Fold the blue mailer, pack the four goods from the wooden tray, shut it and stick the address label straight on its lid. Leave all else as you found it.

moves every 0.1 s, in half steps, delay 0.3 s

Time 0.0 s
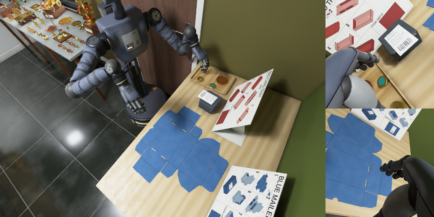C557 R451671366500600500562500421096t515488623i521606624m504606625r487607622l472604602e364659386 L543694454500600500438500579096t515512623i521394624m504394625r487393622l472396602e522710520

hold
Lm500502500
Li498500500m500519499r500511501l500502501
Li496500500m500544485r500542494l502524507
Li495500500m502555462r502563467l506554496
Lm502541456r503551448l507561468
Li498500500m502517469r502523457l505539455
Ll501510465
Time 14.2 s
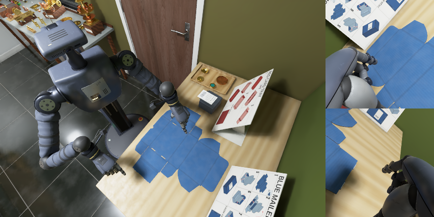C557 R423709294511599492581486442072t515488623i515606624m506544575r490540566l478539560e329705301 L507694348500600500438500579072t515512623i515394624m506456575r490460566l479461560e486710413

L498498499 B500500540
B500500533
R498500499 B500500525
L498500499 B500500516
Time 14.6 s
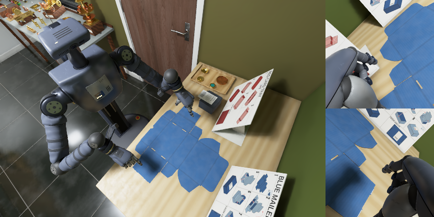C557 R441709303512599494589486456072t515488623i515606624m506544575r490540566l478539560e347705294 L515694370500600500426500567072t515512623i515394624m506456575r490460566l479461560e483710431

R496500499 L498500496 B500500508
hold
hold
hold
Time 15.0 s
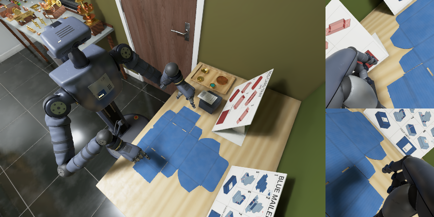C557 R449709308513599495592486464072t515488623i515606624m506544575r490540566l478539560e356705292 L517694381500600500421500561072t515512623i515394624m506456575r490460566l479461560e481710439

hold
hold
Le517484530
Le532468558
Le536458563
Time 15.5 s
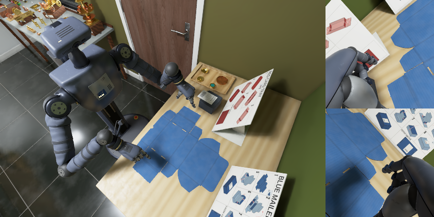C557 R449709309513599495592486464072t515488623i515606624m506544575r490540566l478539560e356705292 L517694381500600500421500561072t515512623i515394624m506456575r490460566l479461560e481710440

Le533454561
Le531450560
Le529448556
Le527444551
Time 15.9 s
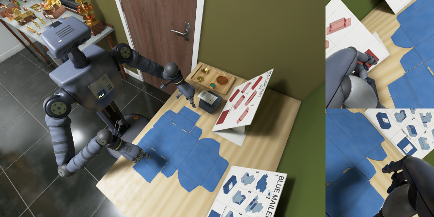C557 R449709309513599495592486464072t515488623i515606624m506544575r490540566l478539560e356705292 L517694381500600500421500561072t515512623i515394624m506456575r490460566l479461560e486704449

Le519454539
hold
hold
L500500497
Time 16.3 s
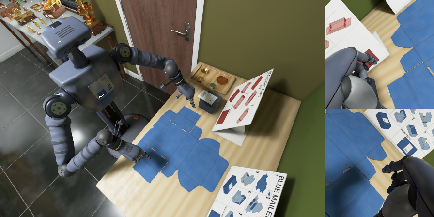C557 R449710309513599495592486464072t515488623i515606624m506544575r490540566l478539560e356705292 L517694381500600500421500561072t515512623i515394624m506456575r490460566l479461560e493692461

R500504503500498500500 L504506493498506499500
R502506504500494500500 L509516489497514497500
R502512507500488497500 L517528480496524499500
R501518511500482497500 L520536470494532498500
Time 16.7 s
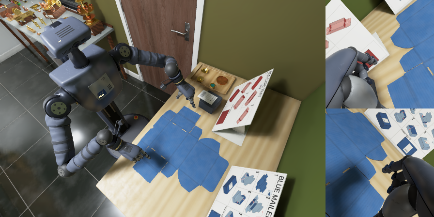C557 R449710309513599495592486464072t515488623i515606624m506544575r490540566l478539560e356705292 L517694380500600500421500561072t515512623i515394624m506456575r490460566l479461560e494690463

R503524513500478497500 L521540465493536496500
R504528514500476497500 L523542467493536496500
R504528517500476497500 L524542465491536498500
R503528515500476497500 L524542465491536498500
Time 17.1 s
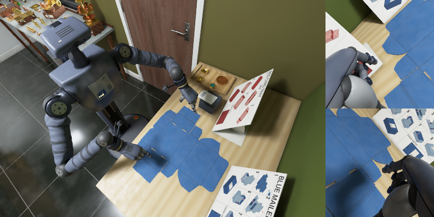C557 R450713311514599496595485474072t515488623i515606624m506544575r490540566l478539560e353705292 L521701375501600496435504576072t515512623i515394624m506456575r490460566l479461560e492692465

R503528515501476496500 L523542467493536496500
R504528514501476496500 L523542467493538496500
R506528515500476497500 L524540465493538496500
R506528515500476497500 L524542465493536496500
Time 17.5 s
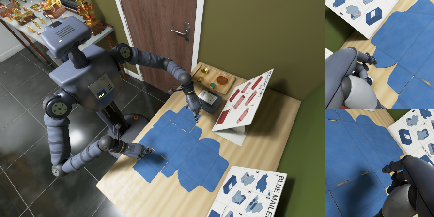C557 R451719314517599498598483492072t515488623i515606624m506544575r490540566l478539560e348704292 L526710367501600490458509590072t515512623i515394624m506456575r490460566l479461560e491694463

R504532514501476496500 L525542466491536495500
R503536513500478497500 L523542467491536495500
R502536510501484498500 L523544467493536496500
R502534507501490498500 L523548470494534498500
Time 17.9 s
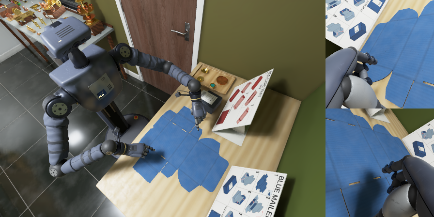C557 R452725318519598502598480510072t515488623i515606624m506544575r490540566l478539560e345704292 L531719359500599485485515598072t515512623i515394624m506456575r490460566l479461560e491696457

R500532503 L514550480497524497500
R500528500 L505548491497512497500
R500520500 L501540498
R502514501 L499530502
